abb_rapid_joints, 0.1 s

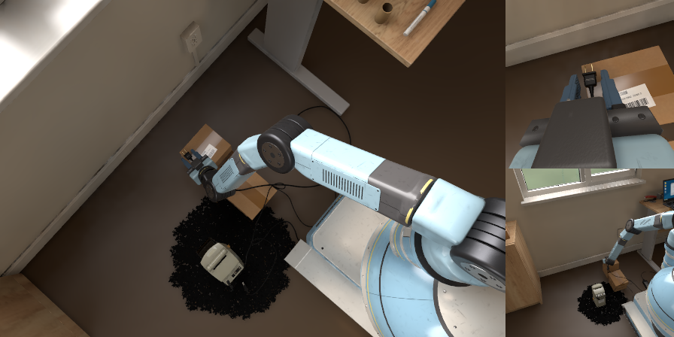R joints -5 116 28 58 16 -52 -32, 858 213 212, 79 -7 -62, -9 -100 0, 37. Camera 538 281 1764, 7 -12 -99, -76 -65 2
MoveAbsJ [-4.7,115.9,28.0,58.0,16.4,-51.8,-32.2], vmax, fine, tool0;
g_MoveTo 37.1;

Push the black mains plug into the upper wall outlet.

MoveAbsJ [-4.8,115.9,28.1,57.8,16.4,-51.7,-32.3], vmax, fine, tool0;
g_MoveTo 0.1;
